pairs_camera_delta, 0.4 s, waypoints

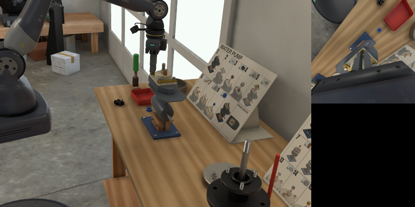R -10 -133 1341, -6 90 43, 15 -41 90, 9. Base. Camera 700, 4 -90 -43

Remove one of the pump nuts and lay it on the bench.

position x=+1 y=-1 z=+0 rotation rx=+0.8 ry=-6.3 rz=-3.0 grip=-9 | base forward=+0 left=+0 turn_left=+0.0
